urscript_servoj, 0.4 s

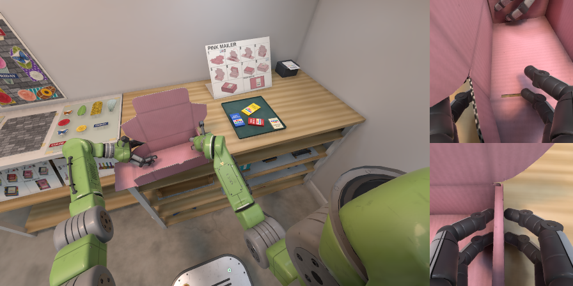R joints -9 -22 59 74 155 73 -105, 630 -129 857, 76 5 -65, 7 -100 0, 9, tips 19 -14 145, 18 11 144, -18 11 143, -18 -15 144. L joints 12 25 33 37 100 -120 32, 631 95 856, 10 -85 -52, -99 -1 -16, 59, tips 18 38 146, 18 -38 147, -18 -38 146, -18 37 147. Torso joints 621. Base. Head -19 50. Camera 101 -25 1464, 61 -21 -76, -32 -95 0
servoj([-0.1526, -0.3831, 1.0339, 1.3002, 2.7112, 1.2808, -1.8387]) # right
rq_move(236) # right
set_thumb([0.019, -0.014, 0.145]) # right
set_index([0.018, 0.011, 0.144]) # right
set_middle([-0.018, 0.011, 0.143]) # right
set_ring([-0.018, -0.015, 0.144]) # right
servoj([0.2042, 0.4346, 0.5772, 0.6488, 1.7394, -2.0951, 0.5499]) # left
rq_move(135) # left
set_thumb([0.018, 0.038, 0.146]) # left
set_index([0.018, -0.038, 0.147]) # left
set_middle([-0.018, -0.038, 0.146]) # left
set_ring([-0.018, 0.037, 0.147]) # left
set_torso([0.621])
set_base([0.000, 0.000, 0.0000])
set_head([-0.3293, 0.8694])

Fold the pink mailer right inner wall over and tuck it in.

servoj([-0.1558, -0.3841, 1.0133, 1.2978, 2.7151, 1.2458, -1.8173]) # right
set_thumb([0.019, -0.013, 0.145]) # right
set_index([0.018, 0.010, 0.144]) # right
set_middle([-0.018, 0.010, 0.142]) # right
set_ring([-0.018, -0.011, 0.143]) # right
servoj([0.2038, 0.4307, 0.5601, 0.6532, 1.7222, -2.0764, 0.5187]) # left
rq_move(141) # left
set_index([0.018, -0.035, 0.146]) # left
set_middle([-0.018, -0.038, 0.147]) # left
set_ring([-0.018, 0.044, 0.148]) # left
set_torso([0.620])
set_base([0.000, 0.000, 0.0003])
set_head([-0.3277, 0.8691])
